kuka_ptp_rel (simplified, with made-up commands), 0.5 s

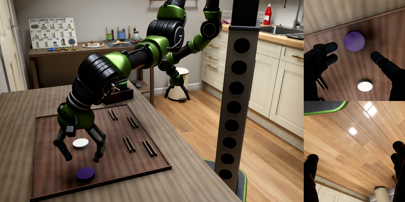R joints 3 -9 66 -9 -97 3, 246 -267 661, -2 -16 -99, 100 -1 -2, 126, tips 0 -75 146, 12 74 147, -12 74 147. L joints 81 27 64 34 -73 114, 227 781 897, -3 -2 -100, 94 34 -4, 58, tips 0 38 146, 12 -37 147, -12 -37 147. Torso joints 735. Base. Camera -155 1281 1308, 32 -86 -39, -94 -35 0

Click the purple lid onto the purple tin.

R: PTP_REL {A1 -0.05, A2 -0.03, A3 0.05, A4 0.02, A5 -0.02, A6 0.05}
L: PTP_REL {A1 0.06, A2 0.60, A3 -2.27, A4 0.16, A5 1.50, A6 -0.68}
L: GRIP(58.8)
